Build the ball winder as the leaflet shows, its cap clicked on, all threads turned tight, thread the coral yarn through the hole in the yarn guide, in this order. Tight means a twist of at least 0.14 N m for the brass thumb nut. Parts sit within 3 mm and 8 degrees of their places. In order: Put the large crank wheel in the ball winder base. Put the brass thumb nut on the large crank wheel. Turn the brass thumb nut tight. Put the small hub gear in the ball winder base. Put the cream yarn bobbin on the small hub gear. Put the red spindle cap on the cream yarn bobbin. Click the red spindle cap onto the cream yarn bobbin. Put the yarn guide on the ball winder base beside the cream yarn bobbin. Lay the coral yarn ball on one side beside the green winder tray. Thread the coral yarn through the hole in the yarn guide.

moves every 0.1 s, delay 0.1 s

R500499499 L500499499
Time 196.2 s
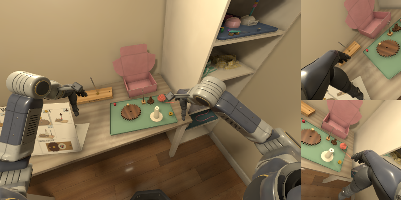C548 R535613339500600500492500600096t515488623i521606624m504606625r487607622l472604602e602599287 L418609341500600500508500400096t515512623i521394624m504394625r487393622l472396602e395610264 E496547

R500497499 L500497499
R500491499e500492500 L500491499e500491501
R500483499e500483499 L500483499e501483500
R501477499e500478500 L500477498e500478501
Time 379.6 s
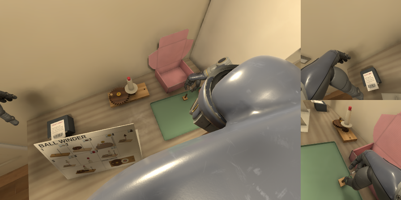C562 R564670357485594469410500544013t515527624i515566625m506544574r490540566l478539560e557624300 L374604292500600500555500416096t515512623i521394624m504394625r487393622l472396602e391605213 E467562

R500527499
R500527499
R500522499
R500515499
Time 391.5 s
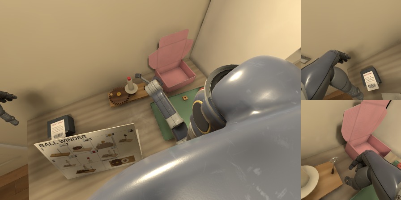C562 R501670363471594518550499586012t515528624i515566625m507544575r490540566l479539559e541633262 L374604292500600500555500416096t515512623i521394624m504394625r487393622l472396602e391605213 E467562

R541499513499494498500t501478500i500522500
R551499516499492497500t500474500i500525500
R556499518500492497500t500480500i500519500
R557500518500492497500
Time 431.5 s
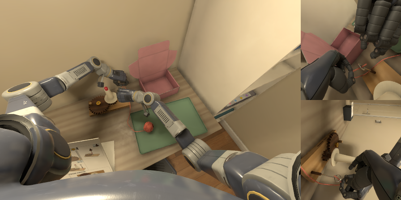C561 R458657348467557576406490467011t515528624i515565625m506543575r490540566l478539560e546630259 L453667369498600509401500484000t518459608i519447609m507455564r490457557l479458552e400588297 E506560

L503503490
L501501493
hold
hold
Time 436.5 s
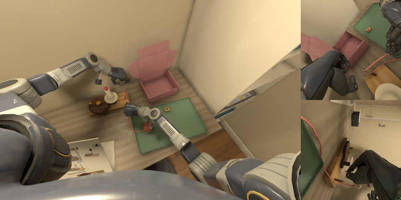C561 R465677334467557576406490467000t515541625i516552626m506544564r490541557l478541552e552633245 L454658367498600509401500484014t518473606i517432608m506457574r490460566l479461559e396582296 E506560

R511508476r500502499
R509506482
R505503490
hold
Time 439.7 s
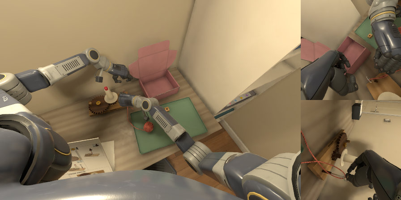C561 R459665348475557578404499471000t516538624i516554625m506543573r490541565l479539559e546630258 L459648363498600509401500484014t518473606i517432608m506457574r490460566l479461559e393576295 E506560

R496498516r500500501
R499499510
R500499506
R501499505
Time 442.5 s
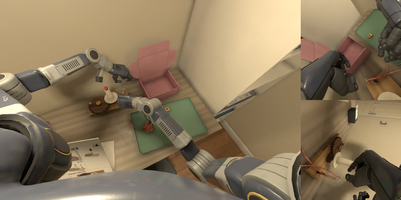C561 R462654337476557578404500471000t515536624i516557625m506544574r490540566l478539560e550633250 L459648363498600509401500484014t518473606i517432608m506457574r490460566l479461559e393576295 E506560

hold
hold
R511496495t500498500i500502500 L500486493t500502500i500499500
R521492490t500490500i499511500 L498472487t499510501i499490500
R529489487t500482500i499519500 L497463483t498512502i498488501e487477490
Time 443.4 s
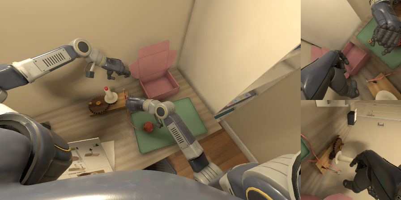C561 R478648331475557578404500470029t515517624i515578625m506544574r490540566l478539560e555634238 L457631356498600509401500484032t516485608i516421609m506457574r490460566l479461559e386565290 E506560

R532489488
R525492490
R517494492
R509497496
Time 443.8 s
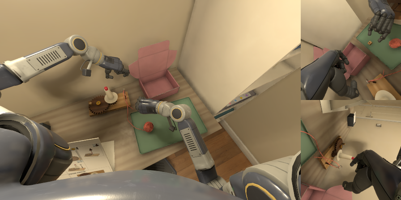C561 R491644326475557578404500470032t515514624i515579625m506544574r490540566l478539560e556633228 L457628354498600509401500484032t516486608i515420609m506457574r490460566l479461559e385564288 E506560

R503499498
R501499499
L501499499
hold
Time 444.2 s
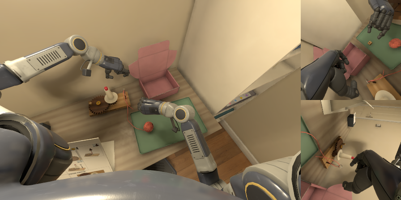C561 R493643325476557578404500470032t515514624i515579625m506544574r490540566l478539560e556633226 L457628354498600509401500484032t516486608i515420609m506457574r490460566l479461559e386564288 E506560

hold
hold
hold
hold
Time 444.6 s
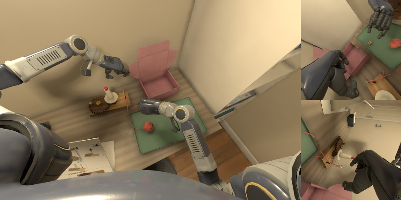C561 R493643325476557578404500471032t515514624i515579625m506544574r490540566l478539560e556633226 L457628354498600509401500484032t516486608i515420609m506457574r490460566l479461559e385564288 E506560

hold
hold
hold
hold
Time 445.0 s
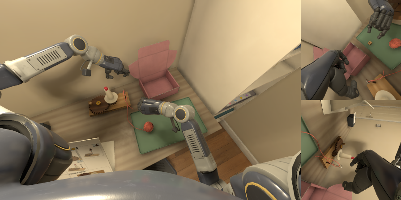C561 R493643325476557578404500471032t515514624i515579625m506544574r490540566l478539560e556633227 L457628354498600509401500484032t516486608i515420609m506457574r490460566l479461559e385564288 E506560

done
